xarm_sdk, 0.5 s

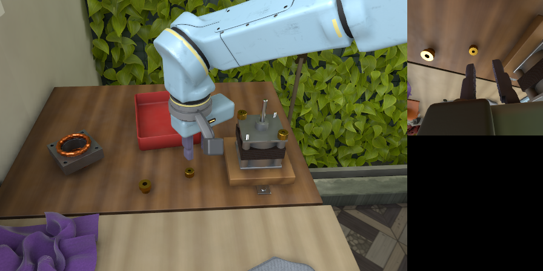R 610 -232 63, 0 0 -100, -85 -53 0, 26. Camera 618 214 463, -5 -77 -63, -100 6 1
arm.set_servo_cartesian([610.2, -232.0, 62.9, -179.9, -0.1, -58.2])
arm.set_gripper_position(303)

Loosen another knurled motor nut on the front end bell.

arm.set_servo_cartesian([578.2, -249.8, 93.8, -179.9, 0.2, -121.1])
